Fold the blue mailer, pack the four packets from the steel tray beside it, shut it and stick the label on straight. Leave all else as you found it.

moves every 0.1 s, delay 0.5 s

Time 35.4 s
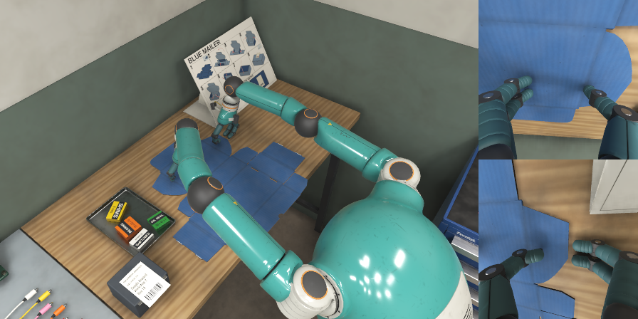C545 R483761535480597487559522578038t500471630i512528631m488526629e554711499 L447757491481596519438503421079t500548645i512452646m488452647e478692409

R493503495 L500514501
R493503495m500501503 Li500497501
R493503495 Li500496501
Ri500497499m500499502 L500514500t500499500i500495501
Rm500497501 Li500494501
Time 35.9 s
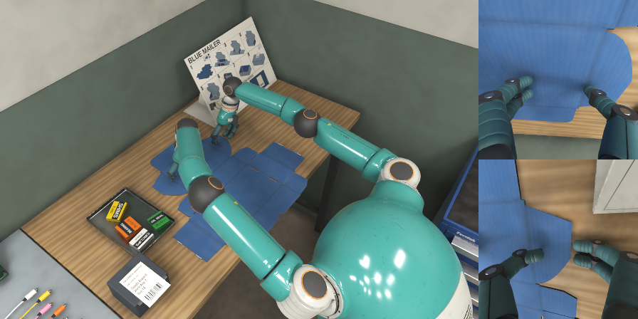C545 R482761534481597488559522578040t500471630i512528631m488529630e554710498 L448757491481596519438503421080t500550646i512454646m488452647e478693409

Ri500495499 Lt500498500
Ri500494498m500496501 Li500493501
R494501497500499501500i500493498m500495501 Lt500498500
R494498496501499503500m500494500 Li500492501
R493495496502499504500i500492498 L500514501499500500500t500498500
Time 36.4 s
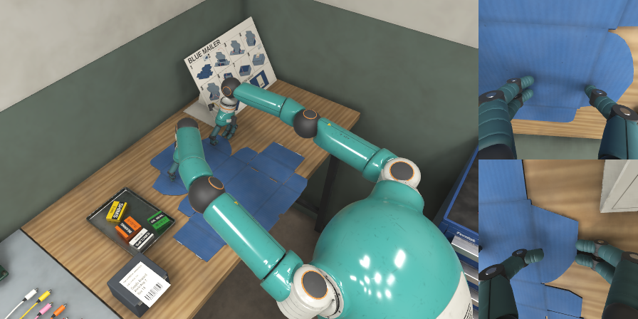C545 R481760533481597488560521577043t500471630i512532632m488532632e553710497 L448757491481596519438504421080t500551646i512455647m488452647e478693409

R494493495502500505500i500493498m500492499 Lt500498500
R494491495503500507500i500501500m500490497 Li500491500
R494490494505499508500m500488496
R492487492507499510500i500503501m500486495 Lt500497500i500491500
R490484489508499512500m500485494
R488483485507499512500m500483494e520489511 Lt500497501i500490501e501505502
